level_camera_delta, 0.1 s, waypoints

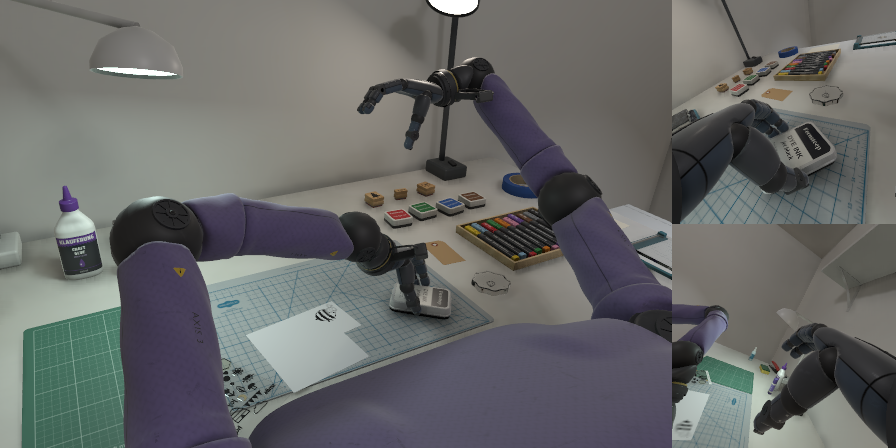R 95 259 879, -53 72 -44, -76 -64 -13, 83, tips 16 -11 104, 26 92 107, 7 92 107. L 145 506 739, 41 91 -7, -23 3 -97, 59, tips 18 -5 106, 26 -79 106, 7 -80 106. Camera 535, 1 45 89, 100 -2 0

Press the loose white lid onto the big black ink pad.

R500500500501500500500t500500500i500500500m500500500 L500502500500501502485t499492500i500505500m500502500
